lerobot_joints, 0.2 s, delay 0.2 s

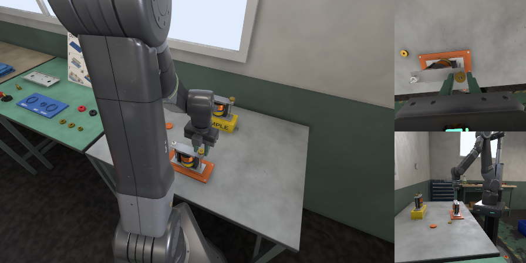R joints 36 23 115 -1 42 -163, 285 -249 938, 0 -1 -100, -79 -61 1, 32. Torso joints 466. Base. Head -27 47. Camera -98 -37 1508, 61 -31 -73, -45 -89 0
{"j1.pos": 36.1, "j2.pos": 23.0, "j3.pos": 115.0, "j4.pos": -1.0, "j5.pos": 41.7, "j6.pos": -162.9, "grip.pos": 29, "t1.pos": 466.5, "forward.pos": 0.0, "left.pos": 0.0, "turn_left.pos": 0.0, "pan.pos": -26.9, "tilt.pos": 46.7}

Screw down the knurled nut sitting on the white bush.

{"j1.pos": 36.2, "j2.pos": 23.2, "j3.pos": 114.8, "j4.pos": -1.0, "j5.pos": 42.0, "j6.pos": -142.0, "grip.pos": 0, "t1.pos": 466.5, "forward.pos": 0.2, "left.pos": 0.0, "turn_left.pos": 0.0, "pan.pos": -26.8, "tilt.pos": 46.7}
